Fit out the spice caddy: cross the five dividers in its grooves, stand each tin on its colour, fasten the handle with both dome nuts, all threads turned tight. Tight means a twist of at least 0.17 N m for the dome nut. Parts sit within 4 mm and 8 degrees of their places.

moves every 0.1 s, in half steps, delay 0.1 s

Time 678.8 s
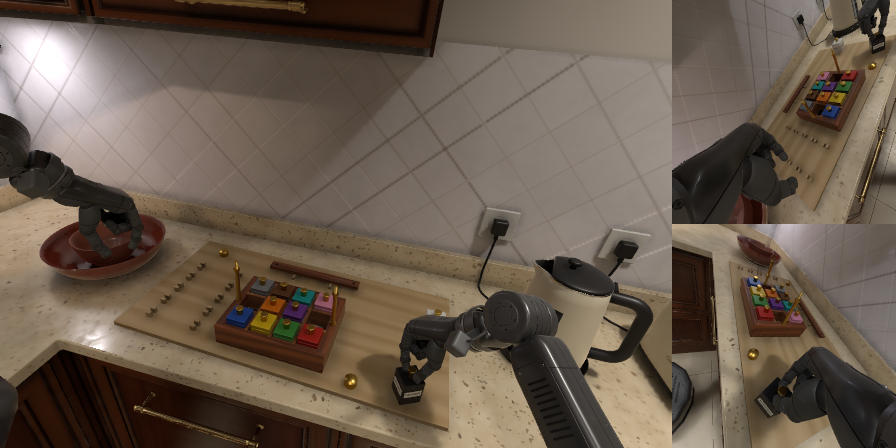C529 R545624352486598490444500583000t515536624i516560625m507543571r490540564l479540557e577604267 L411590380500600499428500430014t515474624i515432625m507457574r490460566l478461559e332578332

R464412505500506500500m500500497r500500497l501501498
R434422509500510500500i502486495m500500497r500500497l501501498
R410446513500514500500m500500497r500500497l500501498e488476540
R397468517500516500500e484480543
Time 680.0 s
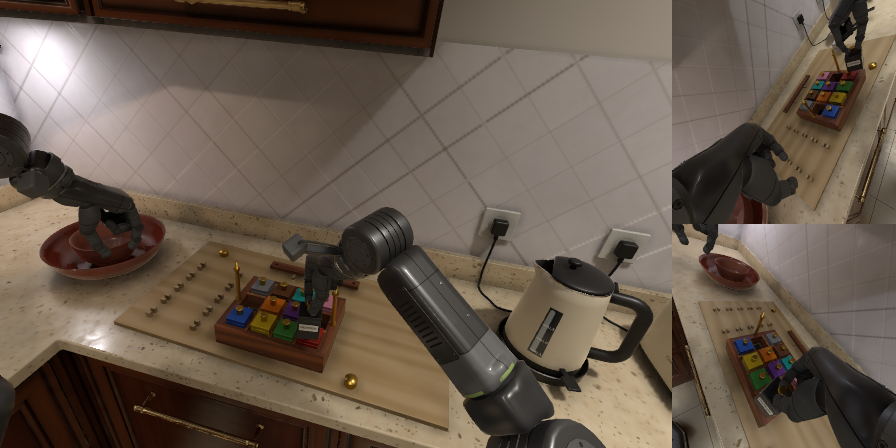C529 R494603368483598494470500595000t515537624i516560625m507544563r490541556l478542551e558592302 L411590380500600499428500430014t515474624i515432625m507457574r490460566l478461559e332578332

R416494565500518500500
R419496571502518499500
R424498574502516499500
R431508574502516499500
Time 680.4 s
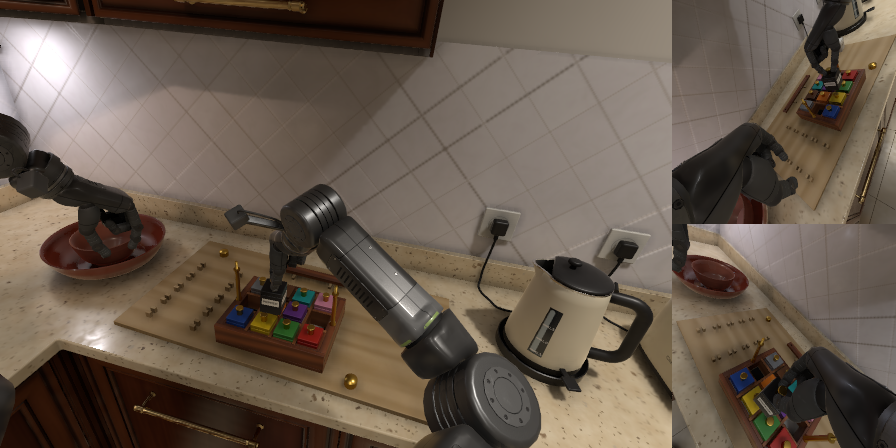C529 R476603383483599496482501598001t515537624i516560625m507545563r490543556l478542551e542587316 L411590380500600499428500430014t515474624i515432625m507457574r490460566l478461559e332578332

R439518566502514501500
R463530541502510501500
R488536516
R502524501
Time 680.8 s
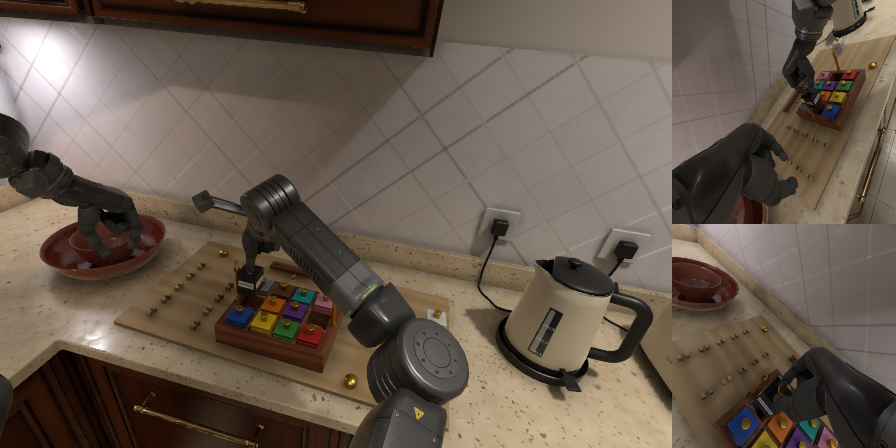C529 R465607394483598497490501599001t515537624i516560625m507545563r490543556l478542551e532588321 L410590380500600499428500430014t515474624i515432625m507457574r490460566l478461559e332578332

hold
R503498497
hold
hold
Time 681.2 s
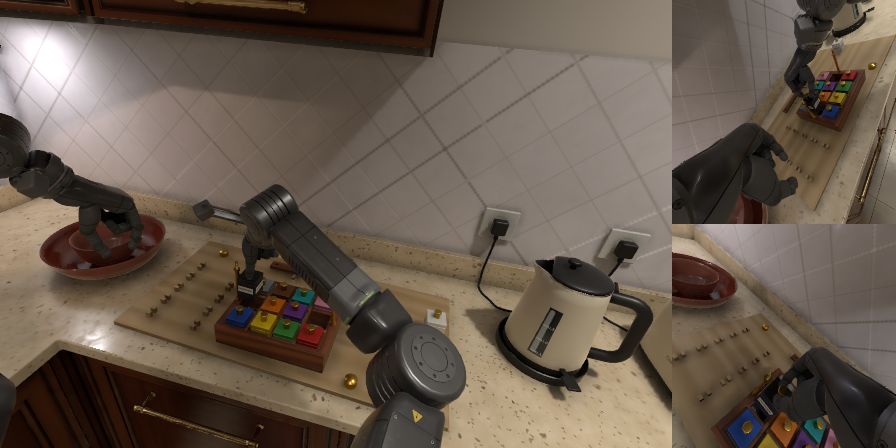C529 R465610394483598498490500599001t515537624i516560625m507545563r490543556l478542551e532589321 L411590380500600500428500430014t515474624i515432625m507457574r490460566l478461559e332578332

hold
hold
R505498497e502492499
hold
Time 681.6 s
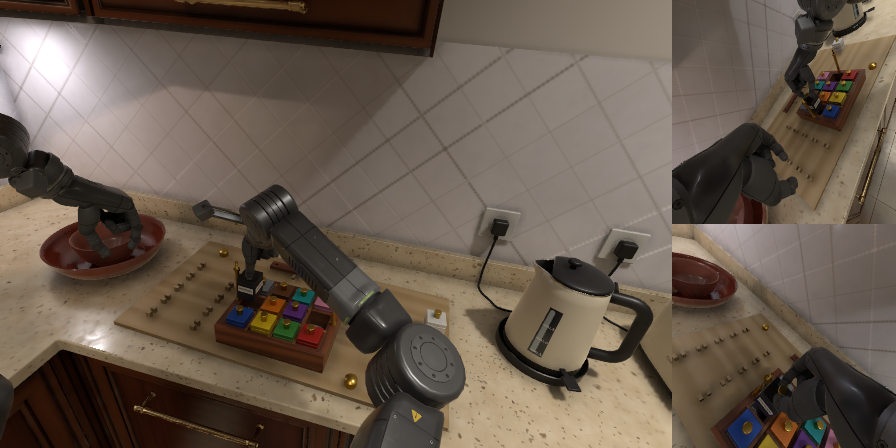C529 R465610394483598498490500599001t515537624i516560625m507545563r490543556l478542551e532589321 L411590380500600499428500430014t515474624i515432625m507457574r490460566l478461559e332578332

R503496495
R501496496
hold
hold
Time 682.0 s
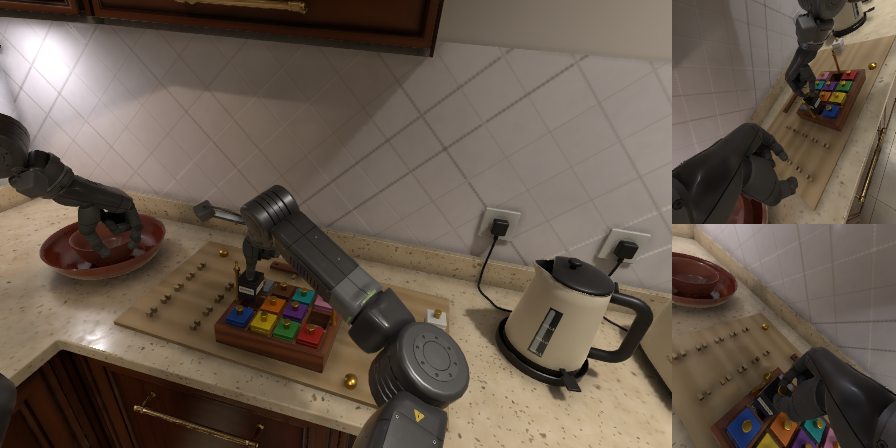C529 R466610394483598498490500599001t515537624i516560625m507545563r490543556l478542551e533588321 L411590380500600499428500430014t515474624i515432625m507457574r490460566l478461559e332578332

R502504491506502498500
R502510483514504496500
R501512481514506496500
R502510485510504497500
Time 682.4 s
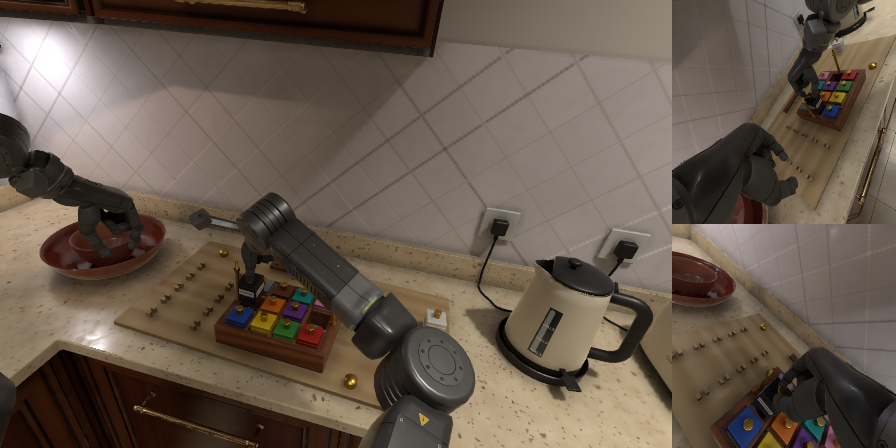C529 R466612392485599505492494600001t515537624i516560625m507545563r490543556l478542551e536590319 L411590380500600499428500430014t515474624i515432625m507457574r490460566l478461559e332578332

R501510489
R504510491
R503508497498500499500
R500508500493500496500
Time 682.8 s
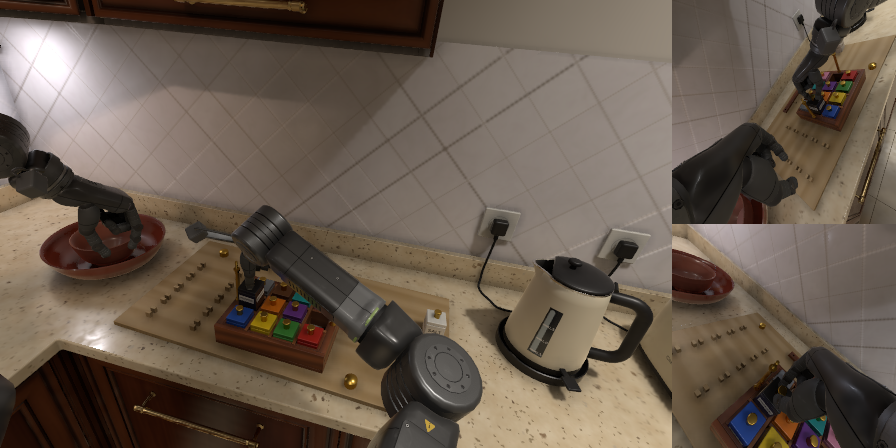C529 R466614391485599506493493599001t515537624i516560625m507545563r490543556l478542551e537591319 L411590380500600499428500430014t515474624i515432625m507457574r490460566l478461559e332578332

R497510505488500493500
R496510507488500493500
R497506505493500496500
hold
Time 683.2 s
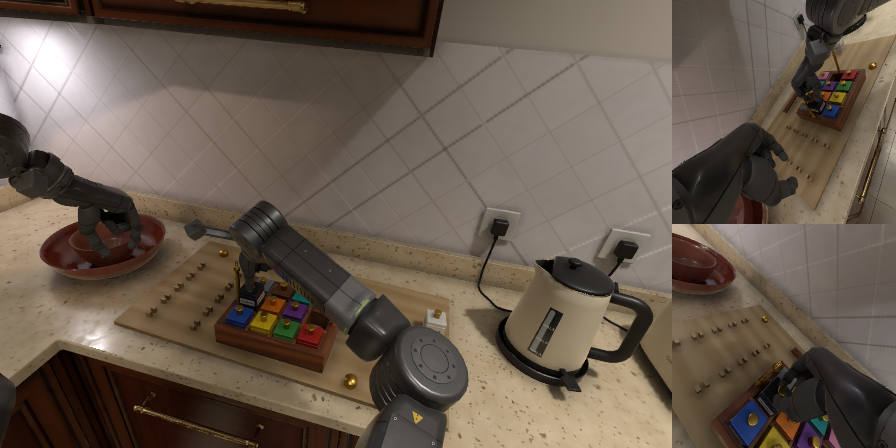C529 R465617393490599499493500600001t515537624i516560625m507545563r490543556l478542551e533590321 L411590380500600499428500430014t515474624i515432625m507457574r490460566l478461559e332578332

R501496498
R501496498500500500500
hold
hold
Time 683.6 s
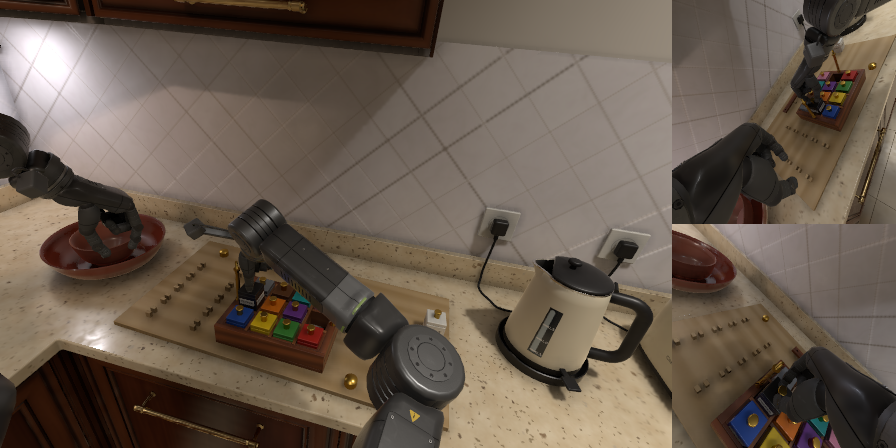C529 R465616393490599499493501600001t514537624i516560625m507545563r490543556l478542551e532590321 L411590380500600499428500430014t515474624i515432625m507457574r490460566l478461559e332578332

hold
R501514498
R503532497
R503538497t503513496i503485495
R501528498
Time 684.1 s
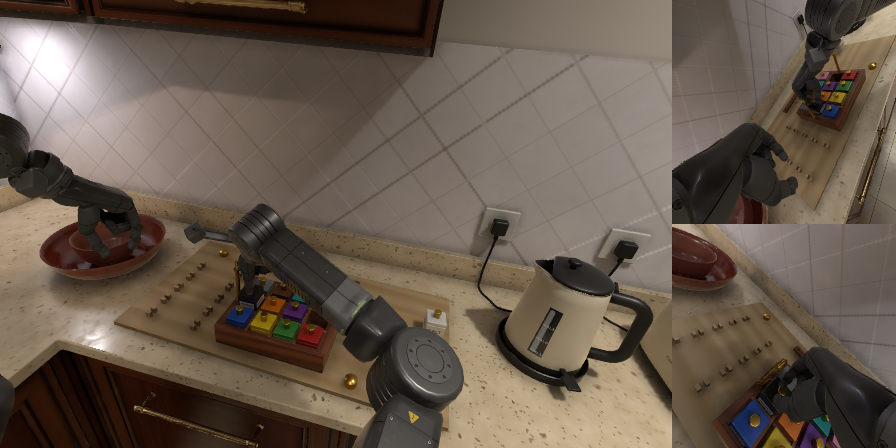C529 R465621393490599499493501600001t515537624i516560625m507545563r490543556l478542551e533593321 L411590380500600499428500430014t515474624i515432625m507457574r490460566l478461559e332578332

R499514496
hold
hold
hold
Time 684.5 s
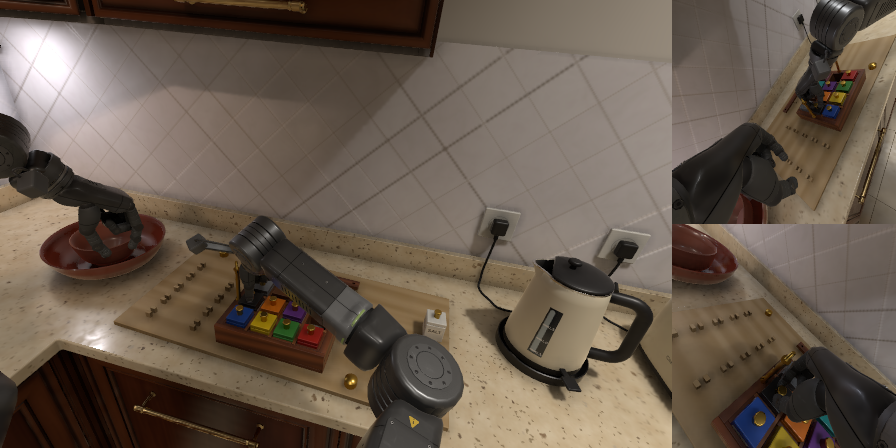C529 R465624393490599499493500600001t515537624i517560625m507545563r490543556l478542551e533594321 L411590380500600499428500430014t515474624i515432625m507457574r490460566l478461559e332578332

hold
R501496498t502510497i501489496
R501494498t500503499i500496499
Rt500499500i500501500
R501490498t500499500i500501500
R503474495t500499500i500502500
R507456494t500498500i500502500
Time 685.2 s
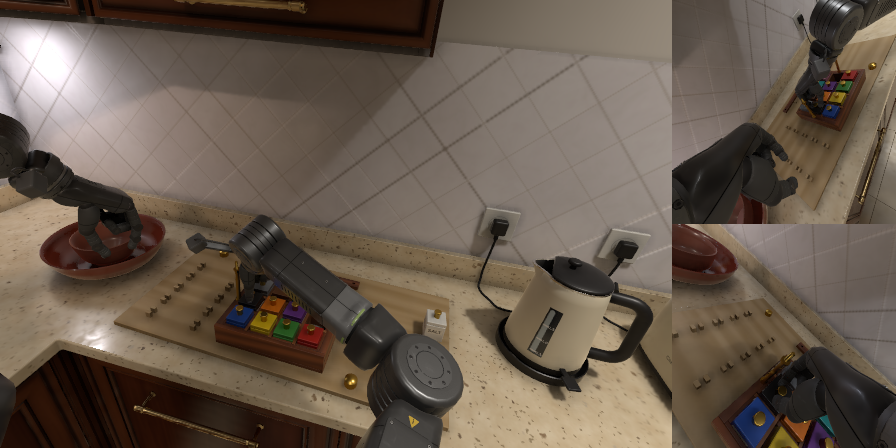C529 R465623393490599499493501600004t515535625i517562626m507545563r490543556l478542551e533593321 L411590380500600499428500430014t515474624i515432625m507457574r490460566l478461559e332578332

R529444478500498500500t501493500i500505500m500499502r500499501l500499501e522468488
R556442462499496498500t500491499i499507499m500499505r500499502
R579450446501496498500t500493500i499504500m499500506r500498506l501498505
R590462439501494496500t500497500i499501500m499500506r500499505l501499504
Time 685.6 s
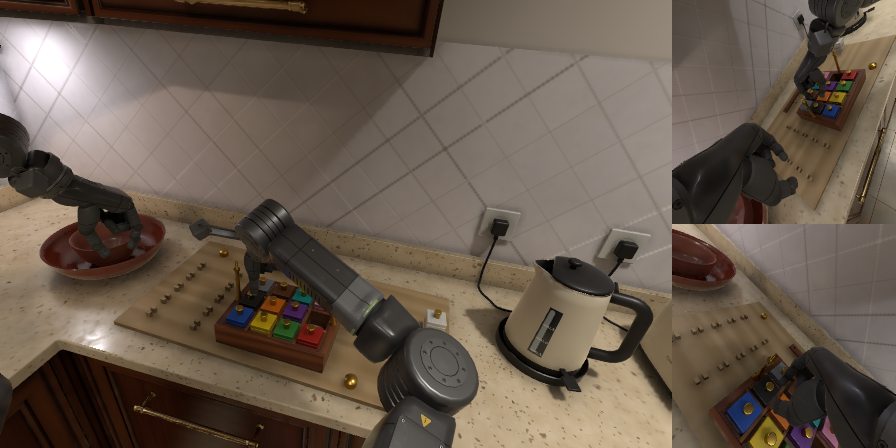C529 R475611387491600499491500600015t515526624i516568625m507544567r490542558l478541552e541588316 L411590380500600499428500430014t515474624i515432625m507457574r490460566l478461559e332578332

R593468436499494496500m500500506r500497505l501499506
R591468437499494496500m500500502r500498503
R590468439499494496500m500500502r500499503l500499504e568490437
R591468437499494496500m500500502l500500502
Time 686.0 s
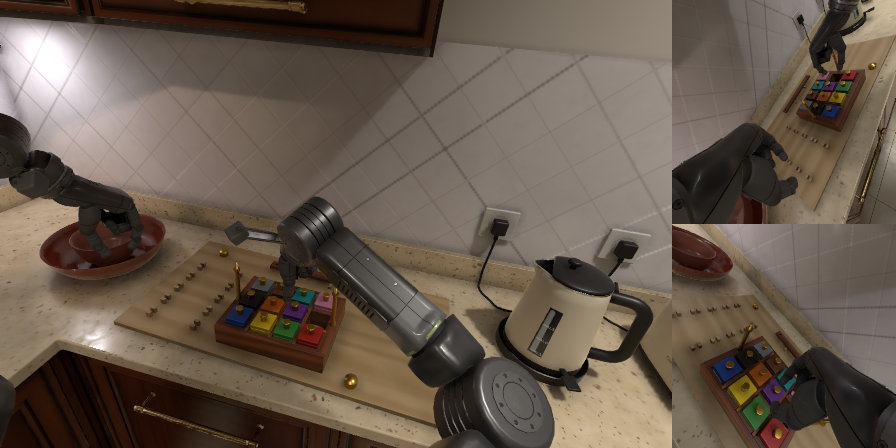C529 R491606376493600499487500599015t515526624i515568626m506544572r490539563l479539558e556588304 L411590380500600499428500430014t515474624i515432625m507457574r490460566l478461559e332578332

R593468436499494496500m500500502
R593470436501494496500m500500502r500501501
R595468436501494496500r500501501
R591468437499494496500r500501501
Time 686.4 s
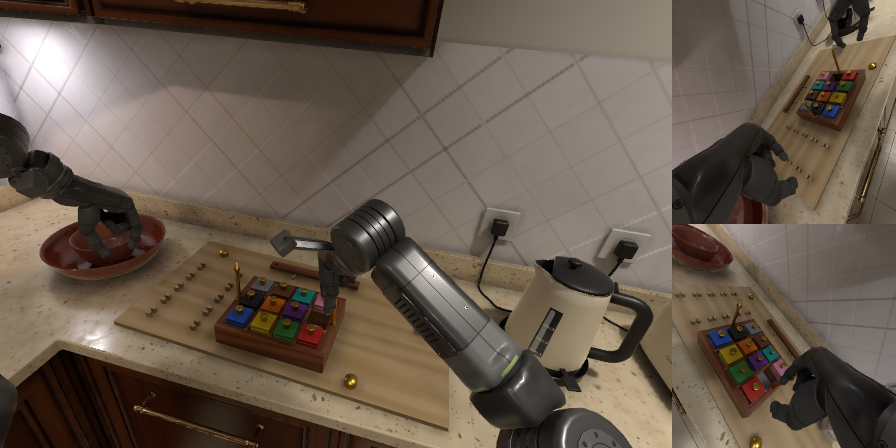C529 R510600363496600500483499599015t515526624i515568626m506544574r490540565l478539559e568587289 L411590380500600499428500430014t515474624i515432625m507457574r490460566l478461559e332578332

R590468439499494496500
R590470439499494496500e536498422
R590470439501494496500e531494420
R586470440501494496500
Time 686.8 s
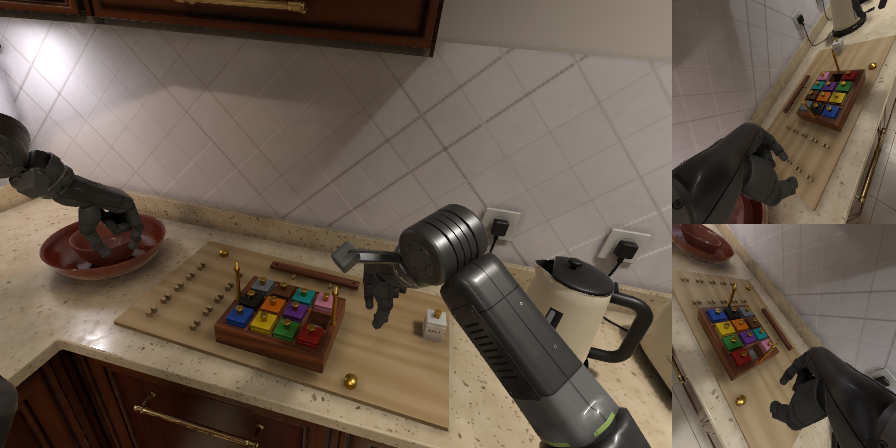C529 R528594351499600500479500598015t515526624i515568626m506544574r490540566l478539559e576587273 L411590380500600499428500430014t515474624i515432625m507457574r490460566l478461559e332578332

R568474451
R547484467498496499500
R523490486
hold
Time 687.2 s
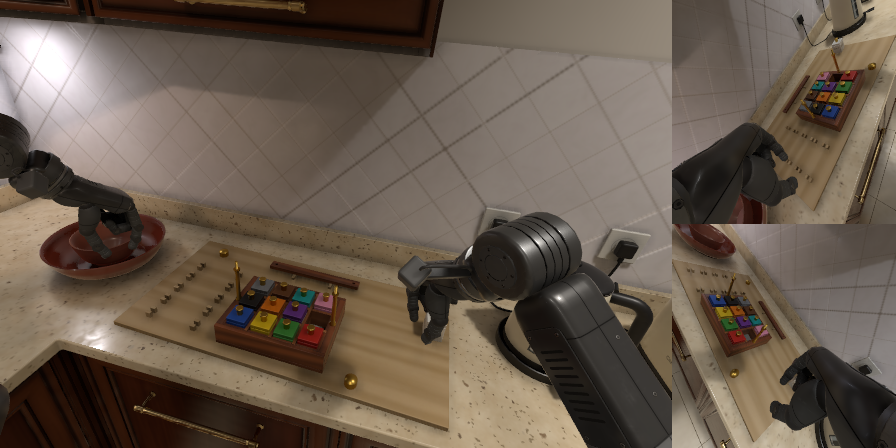C529 R541590343500600500476500597015t515526624i515568626m506544574r490540566l478539559e578587265 L411590380500600500428500430014t515474624i515432625m507457574r490460566l478461559e332578332

hold
hold
R499498498
hold
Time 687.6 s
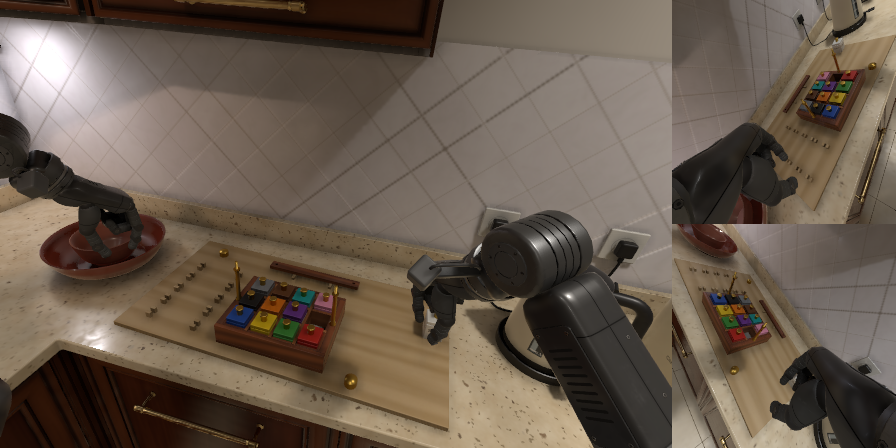C529 R541590343501600500476501597015t515526624i515568626m506544574r490540566l478539559e578587265 L411590380500600499428500430014t515474624i515432625m507457574r490460566l478461559e332578332

hold
R498498499
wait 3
Lt500501500i500498500m499500501
Lt500509502i500489502m499499512
Lt500523502i502476502m498488533
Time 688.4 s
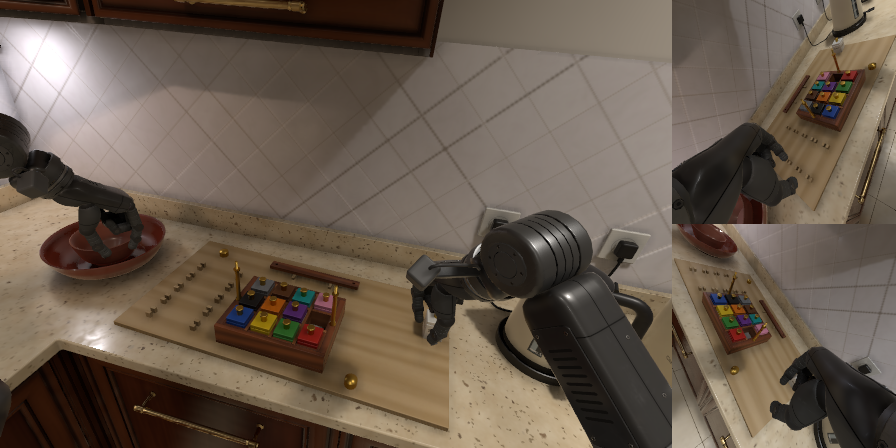C529 R541590343501600500476501597015t515526624i515568626m506544574r490540566l478539559e578587265 L411590380500600499428500430015t515474624i515431626m506457575r490460566l478461559e332578332

Lt500532499i506469499m498458547
Lt500529497i506475497m499446538
Li507485497m502451518
Lm502473502
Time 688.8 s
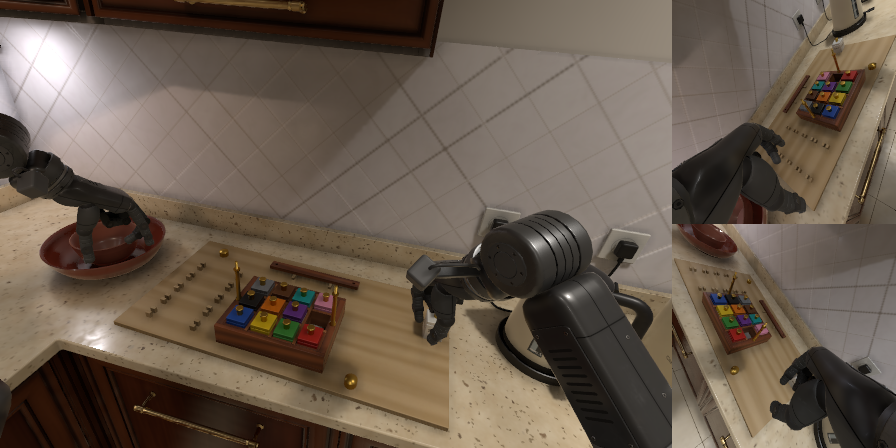C529 R541590343501600500476501597015t515526624i515568626m506544574r490540566l478539559e578587265 L411590380500600499428500430087t515507624i521398625m504413625r490460566l478461559e332578332

Lm502488499
Lt500501500
R501500502502500499500 Lt500498501i500502501m500503500
R506508517502500493500 Lt500492501i500508501m500510500
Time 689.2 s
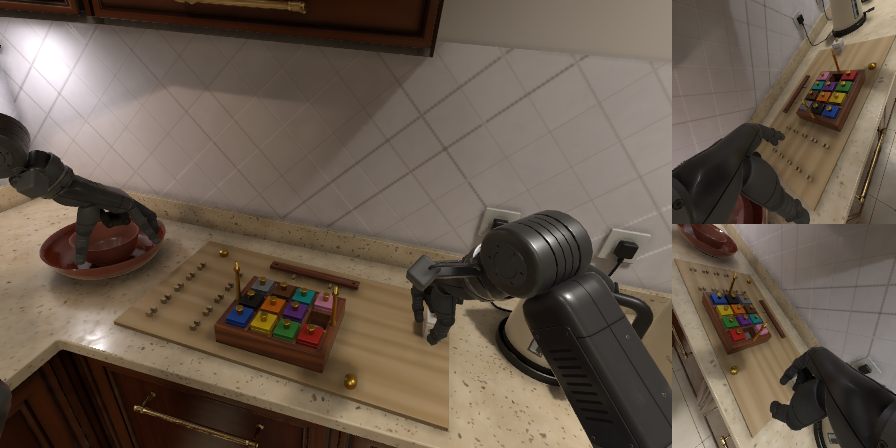C529 R541590343501600500476501597015t515526624i515568625m506544574r490540566l478539559e578587265 L411590380500600499428500430096t515512623i524395624m507394625r490460566l478461559e332578332

R517520535503498487500 Lt500488501i500511501m500512500
R527532557505496480500 Lt500488500i500512500m500512500
R535542571508496475500 Lt500488500i500511500m500512500
R538546583509496473500 Lt500488500i500511500m500512500
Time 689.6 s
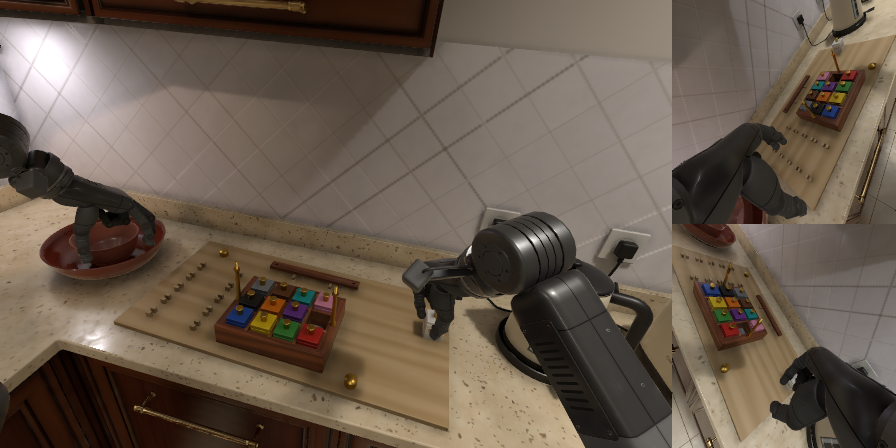C529 R547596354513599503474500597015t515526624i515568625m506544574r490540566l478539559e577589270 L411590380500600500428500430072t515497624i524410626m506410625r490460566l478461559e332578332

R541548584509496471500 Lt500486500i500511500m500512500
R541548584511494470500 Lt500488500i500511500m500512500
R540548582511494470500e487512537 Lt500489500i500512500m500512500
R542546582511496470500e486510535 Lt500491500i500505500m500505500
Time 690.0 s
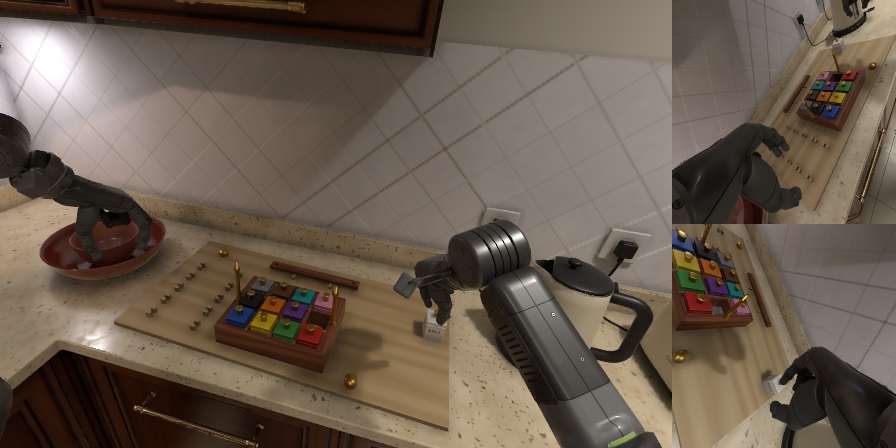C529 R555604369530595509471500596015t515526624i515568625m506544574r490540566l478539560e574592278 L411590380500600499428500430046t515484624i524422626m506424625r490460566l478461559e332578332

R542548582511496470500 Lt500498500i500506500m500504500
R539552577511496472500 Lt500498500
R534558568510496475500 Lm500502500
R521552542508498483500 Lt501493499i499504499m500504499r500499498l501499499
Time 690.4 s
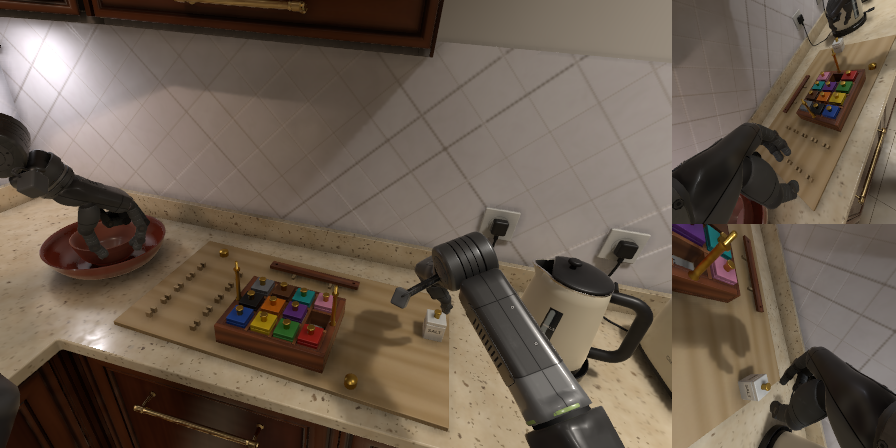C529 R563615386547587515468500595015t515526624i515568625m506544574r490540566l478539560e570595286 L411590380500600499428500430034t515479624i524429626m506429625r490460566l478461559e332578332

R509542518504498493500 Lt500499500i500501500m500501500r500499500l501500500
R502524501
Lr500500501l500500501
Lt500501500i500499500m500499500
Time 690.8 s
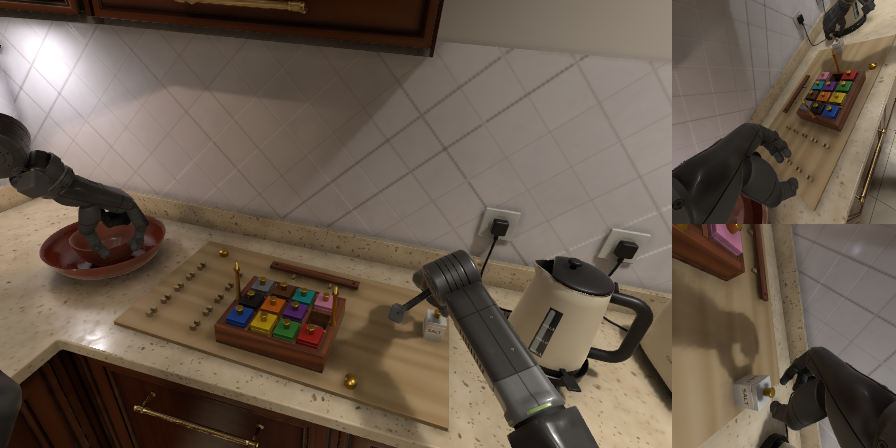C529 R566622390551584518467500595015t515526624i515567625m506544574r490540566l478539560e570598286 L411590380500600499428500430031t515477624i524430626m506431625r490459566l479461559e332578332

hold
hold
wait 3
L497498497
hold
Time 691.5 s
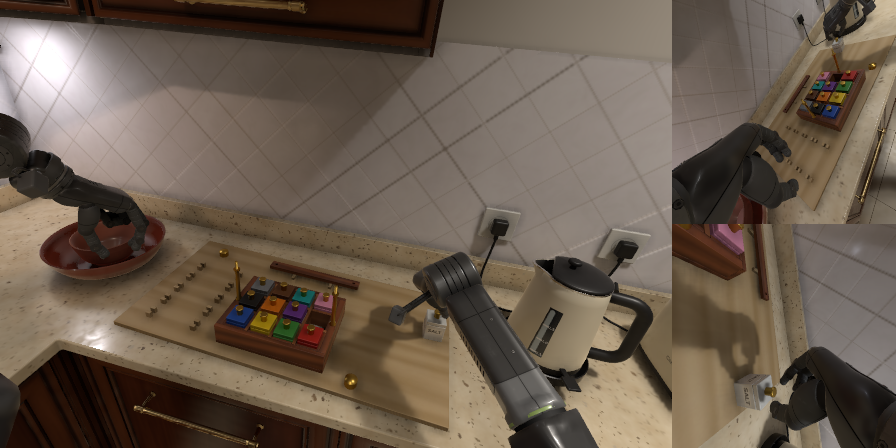C529 R566622390551584518467500594015t515526624i515567625m506544574r490540566l478539560e570598286 L411590380500600499428500430032t515477624i524430626m506430625r490459566l479461560e332578332

hold
hold
R501508498t500503500i500497500
R501518498t500505500i500495500
R501522498t500505500i500495500
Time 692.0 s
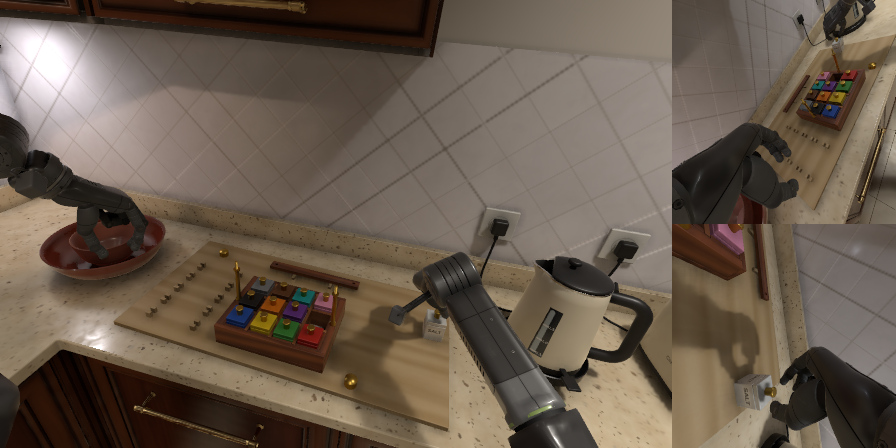C529 R566623390551584518467500595013t515527624i516566626m506544574r490540566l478539560e570599286 L411590380500600499428500430032t515477624i524430626m506430625r490459566l479461560e332578332

R499514498t500505500i500495500
R499506498t499504500i500495500
Rt499504500i500494500
Rt500499500i501494500
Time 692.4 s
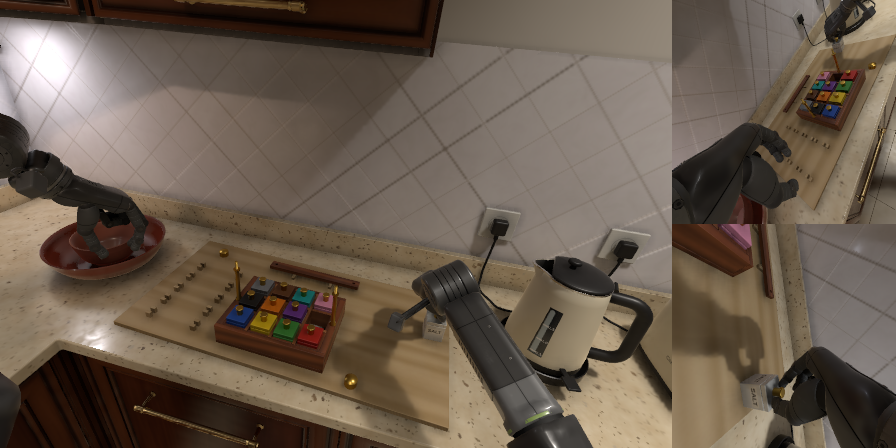C529 R566626390551584518467500595005t515532625i516560626m506544574r490540566l478539560e570600285 L411590380500600499428500430032t515477624i524430626m506430625r490459566l479461560e332578332

Rt500502499i500497499
Rt501508497i501493497m500500499r500500499l501500499
R501496498t501515496i502489496m500500497r500500497l501500497
R499476498t501516495i502487495
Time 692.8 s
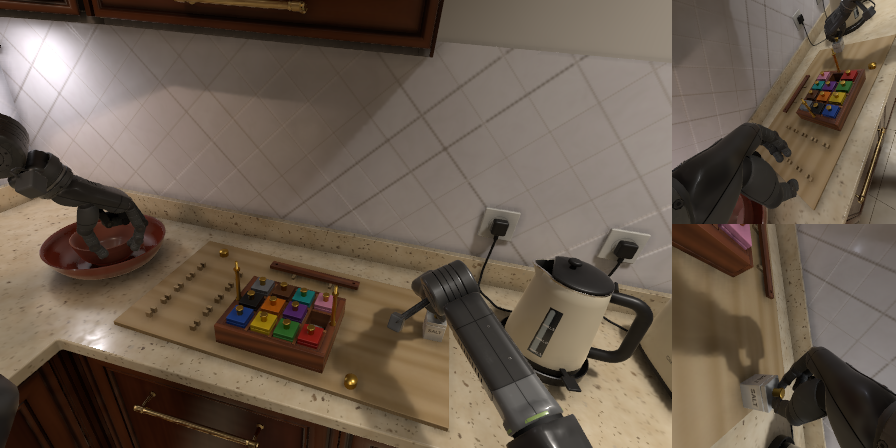C529 R566626390551584518467500595003t515533624i516558625m506544574r490540565l479539559e570600285 L411590380500600499428500430032t515477624i524430626m506430625r490459566l479461560e332578332

R495450497m500500497r500500497
R470426495t501511496m500500497r500500497l500500498 L499498498
R444420492t501510497i502489496m500500497l500500498e488462524
R419420492500502500500t501511497i502488496m500500497r500500497l500500498e481458532
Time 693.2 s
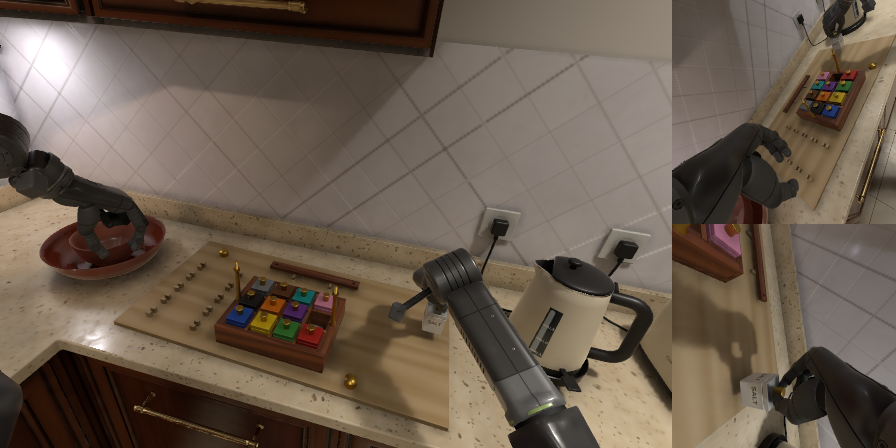C529 R562616390551584518467499594001t515535624i516557625m506544570r490540561l479540556e569595288 L411590380500600499428500430032t515477624i524430626m506430625r490459566l479461560e332578332

R409428491t502513496i503487495m500500497r500500497l500501498e478460533
R402432490500502500500i502487495m500500497l500501498
R404432488m500500497r500501498l500501498
R404432488500502500500m500500497l500501498
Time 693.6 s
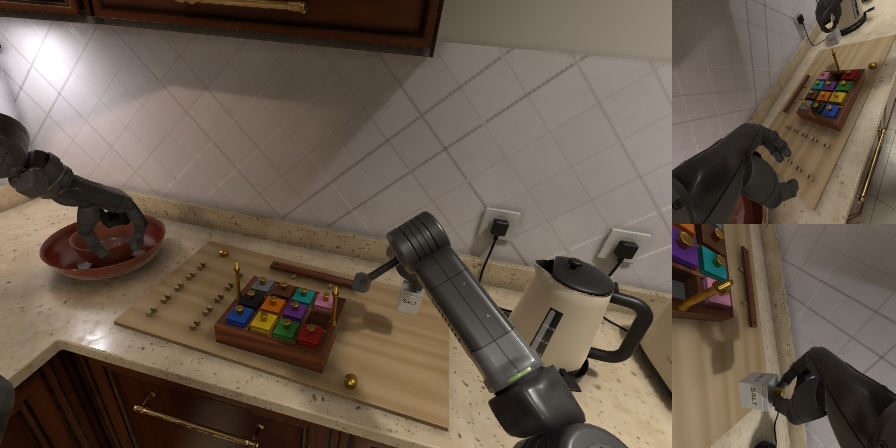C529 R544602388551584518468499595001t515534624i516557625m507544566r490540558l479541553e564587295 L411590380500600499428500430032t515477624i524430626m506430625r490459566l479461560e332578332

R406432487
R404432490500502500500m500501498r499501499
R406434489
R404434490500502500500
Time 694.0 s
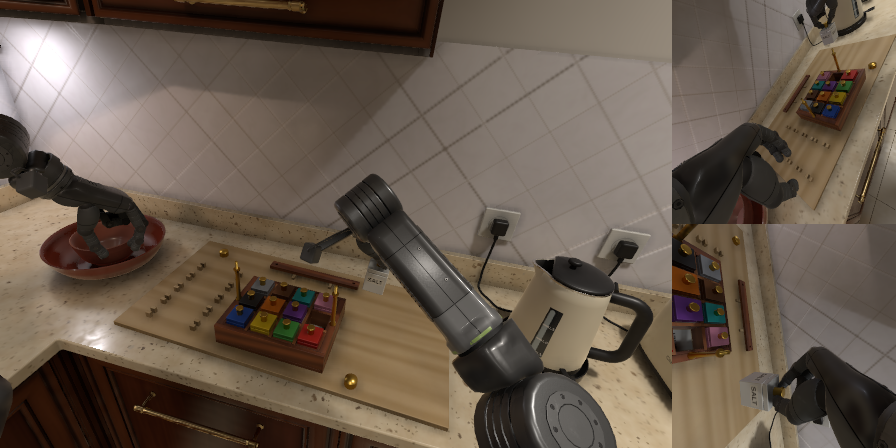C529 R525589386552584517469499595002t515534624i516557625m507545563r490541557l478541552e554579304 L411590380500600499428500430032t515477624i524430626m506430625r490459566l479461560e332578332

R404444488r500501499e438448539
R408480487500502500500
R420524488
R448566493
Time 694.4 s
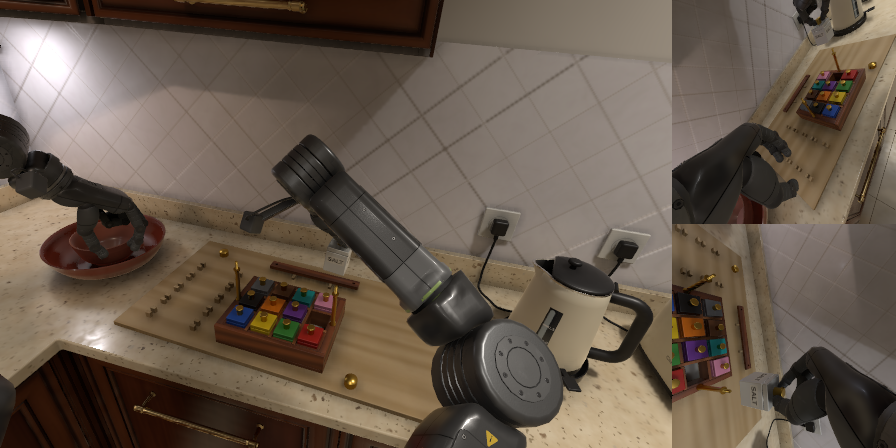C529 R505582384552584516471499596002t515534624i516557625m507546563r490542556l478541551e544573311 L410590380500600499428500430032t515477624i524430626m506430625r490459566l479461560e332578332

R481590497
R499600498
R503592497
R501576496e512534497
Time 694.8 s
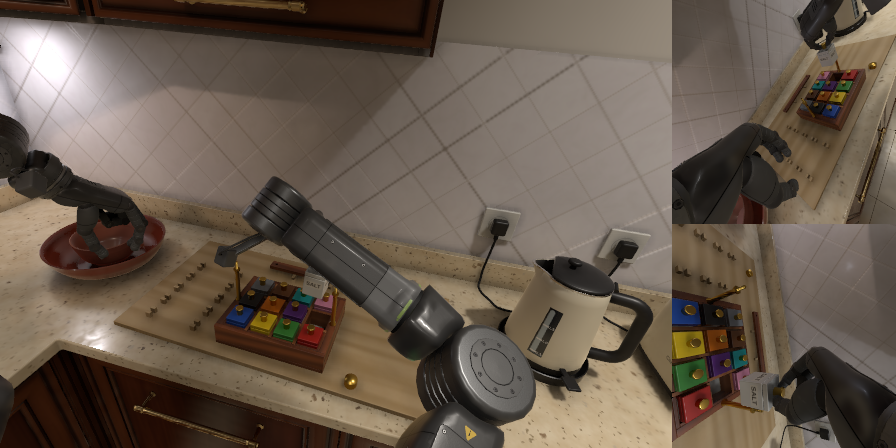C529 R501600384552584516471499596002t515534624i516557625m507546563r490542556l478541551e546584312 L411590380500600499428500430032t515477624i524430626m506430625r490459566l479461560e332578332

R499554496e506522498
R499526496
hold
R503498497
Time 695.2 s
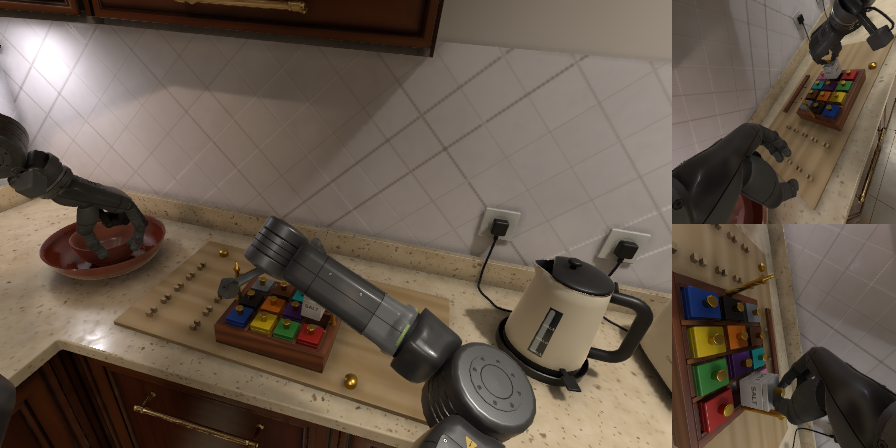C529 R500610384552584516471499596002t515534624i516557625m507546563r490542556l478541551e547587312 L410590380500600499428500430032t515477624i524430626m506430625r490459566l479461560e332578332

hold
hold
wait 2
R503496497
hold
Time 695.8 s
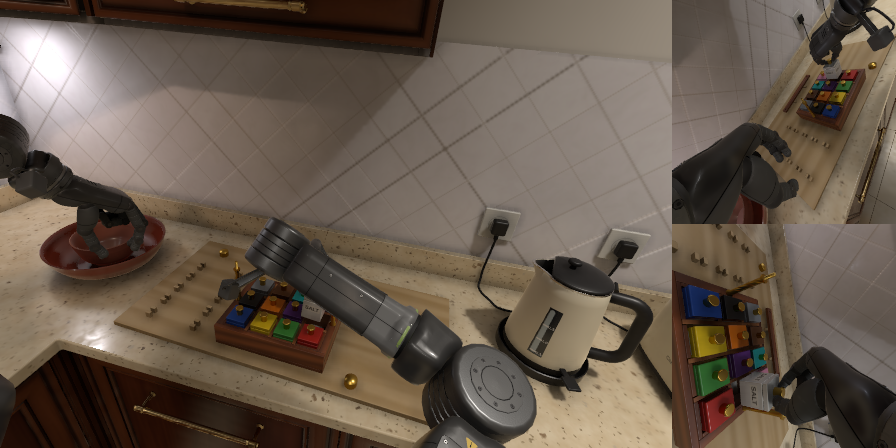C529 R501610384552584516471500596002t515534624i516557625m507546563r490542556l478541551e548587312 L410590380500600499428500430032t515477624i524430626m506430625r490459566l479461560e332578332

hold
hold
R501502496504500493500
R498508494507500486500
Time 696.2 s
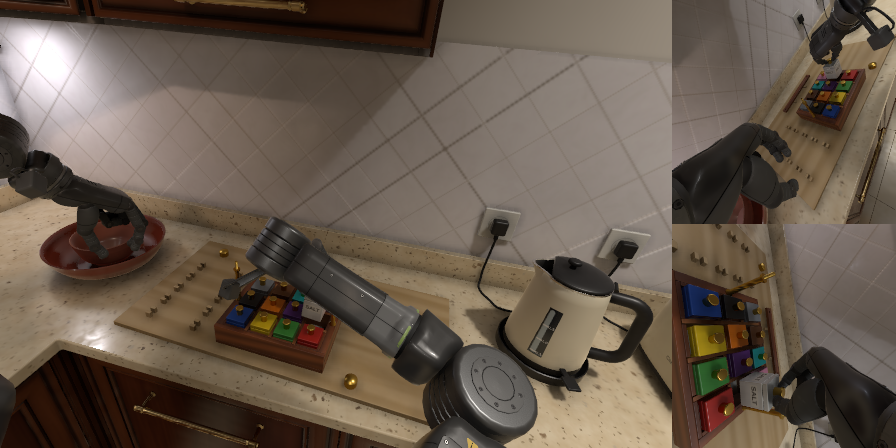C529 R501610384553583517471499596002t515534624i516557625m507546563r490542556l478541551e548587312 L411590380500600499428500430032t515477624i524430626m506430625r490459566l479461560e332578332

R496514491510500477500
R496516491514498474500
R498516492511498479500
R500512494505500488500
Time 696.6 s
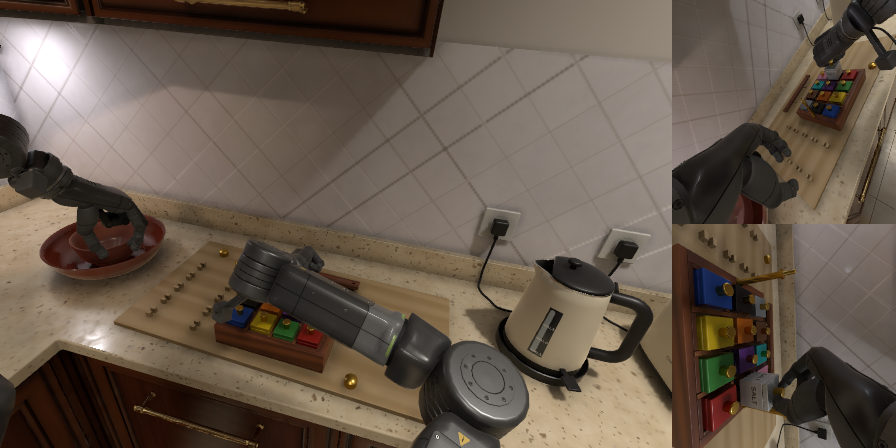C529 R500613383565572523470496595002t515534624i516557625m507546563r490542556l478541551e546587313 L410590380500600499428500430032t515477624i524430626m506430625r490459566l479461560e332578332

R498510494502500493500
R497508495
R499508496499500502500
R503510497496500509500
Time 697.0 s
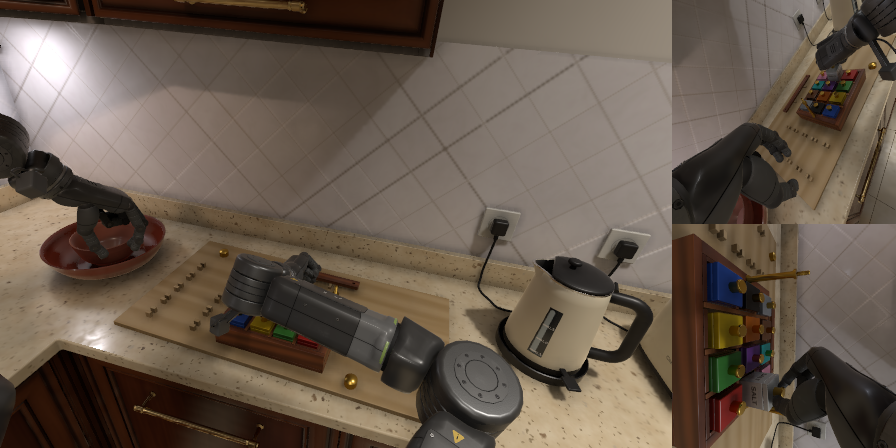C529 R500615382567570524470497595002t515534624i516557625m507546563r490542556l478541551e546588313 L410590380500600499428500430032t515477624i524430626m506430625r490459566l479461560e332578332

R509510502493500514500
R511508503493500514500
R509504502494500510500
hold
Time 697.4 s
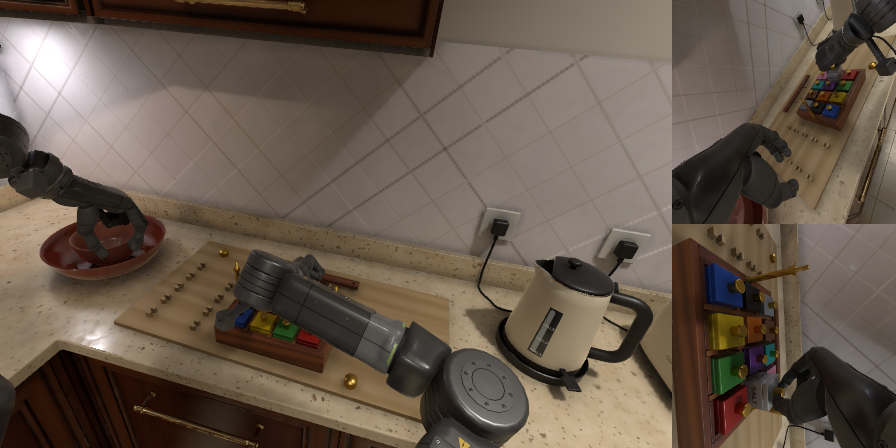C529 R501617383561577521470498595002t515534624i516557625m507546563r490542556l478541551e548590312 L411590380500600499428500430032t515477624i524430626m506430625r490459566l479461560e332578332

hold
R501496498
hold
R503502497
R503514497
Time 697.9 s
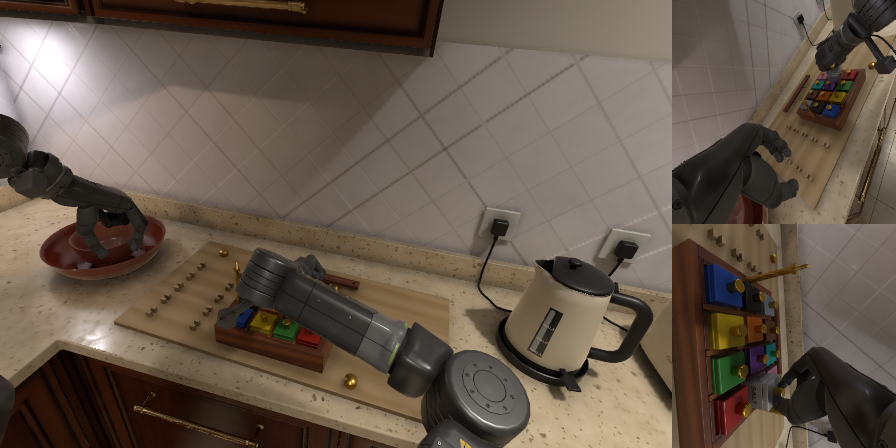C529 R501617383561577520470499595002t515534624i516557625m507546563r490542556l478541551e548590312 L410590380500600499428500430032t515477624i524430626m506430625r490459566l479461560e332578332

R501526498
R501528498
R501526498
R501518496
